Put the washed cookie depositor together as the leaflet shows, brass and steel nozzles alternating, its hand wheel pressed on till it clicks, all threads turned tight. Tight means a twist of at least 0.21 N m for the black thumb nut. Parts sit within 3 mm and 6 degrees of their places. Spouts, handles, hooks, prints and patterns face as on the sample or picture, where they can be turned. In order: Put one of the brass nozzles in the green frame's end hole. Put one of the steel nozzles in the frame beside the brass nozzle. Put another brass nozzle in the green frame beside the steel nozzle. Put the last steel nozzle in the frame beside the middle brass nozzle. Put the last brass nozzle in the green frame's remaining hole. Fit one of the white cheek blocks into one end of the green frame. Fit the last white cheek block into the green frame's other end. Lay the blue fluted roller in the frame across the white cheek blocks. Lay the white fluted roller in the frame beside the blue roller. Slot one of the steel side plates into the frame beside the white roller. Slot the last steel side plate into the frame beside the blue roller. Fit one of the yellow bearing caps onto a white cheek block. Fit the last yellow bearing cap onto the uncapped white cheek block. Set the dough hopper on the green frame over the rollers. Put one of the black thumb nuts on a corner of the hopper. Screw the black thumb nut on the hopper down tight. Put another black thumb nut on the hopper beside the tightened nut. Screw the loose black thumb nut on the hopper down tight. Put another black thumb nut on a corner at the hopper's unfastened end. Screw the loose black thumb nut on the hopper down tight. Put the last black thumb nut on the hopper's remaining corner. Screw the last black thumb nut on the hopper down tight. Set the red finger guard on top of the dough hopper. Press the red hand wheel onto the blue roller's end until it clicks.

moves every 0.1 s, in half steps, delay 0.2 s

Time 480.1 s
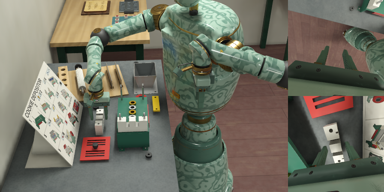C534 R441772608500600500400500497054e441703680 L544702539500600500497500600043e612667525

hold
hold
R501498502500500500466
hold
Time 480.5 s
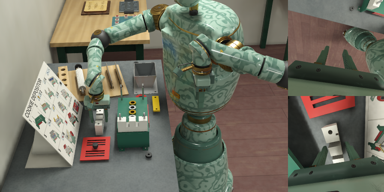C534 R442774608500600500400500497054e442705680 L544702539500600500497500600043e612667525

hold
R500500500
R500482500500496500500
R500450500500490500500
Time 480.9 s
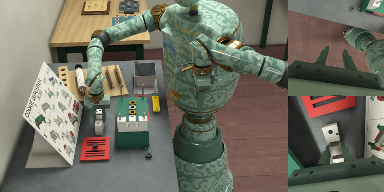C534 R442774608500600500400500497032e442705680 L544702539500600500497500600043e612667525

R503414501500474500500
R506390501500454500500
R515380507499436498500
R530382519499424498500
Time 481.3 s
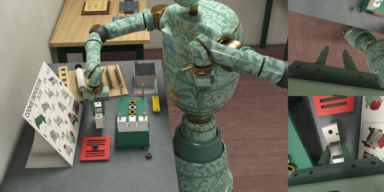C534 R442761608500600500402500482032e440699680 L544702539500600500497500600043e612667525

R549394529500418500500
R569408540500416500500e498444528
R584426549500416500500e500454532
R592442556499416498500
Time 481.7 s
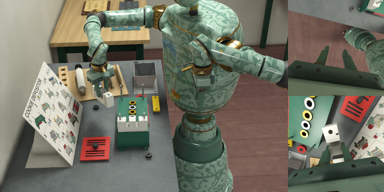C534 R450738612499600500426499432032e439682684 L544702539500600500497500600043e612667525

R598452559501420497500
R601458559502428499500
R583482550500442500500
R553520532502462499500
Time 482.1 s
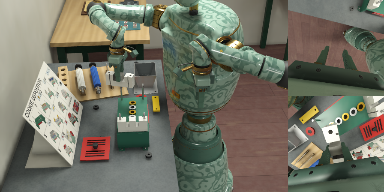C534 R469726624500600499478499403032e439673691 L544702539500600500497500600043e612667525

R527534515501480497500
R509520506
R502504503500498500500
hold
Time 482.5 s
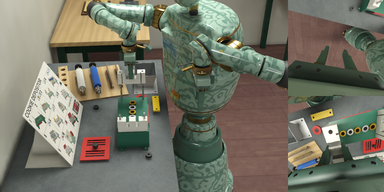C534 R479729630500600500502500400032e439673691 L544702539500600500497500600043e612667525

hold
R500504500501500502500
R498512501502498503500
R499514503
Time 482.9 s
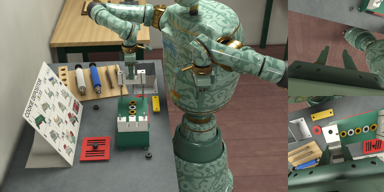C534 R479729630500600500503500400032e439673691 L544702539500600500497500600043e612667525

R501512502
R500508500
R500506500
hold
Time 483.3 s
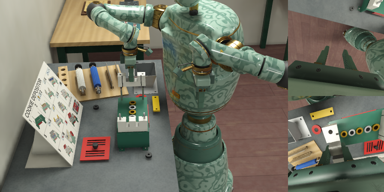C534 R479732631499600501504501400032e439674690 L544702539500600500497500600043e612667525

hold
hold
R501506502
R501512502
R500512500
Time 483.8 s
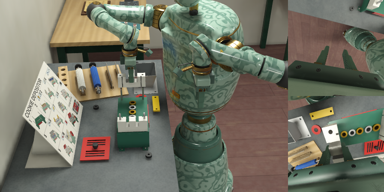C534 R479733630499600501504501400032e439675690 L544702539500600500497500600043e612667525

R500510500
R501506502
R501504502
hold
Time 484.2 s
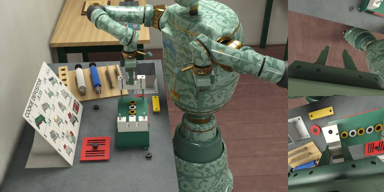C534 R479736630499600501504501400032e438676690 L544702539500600500497500600043e612667525

R499500503
hold
R500498500
hold
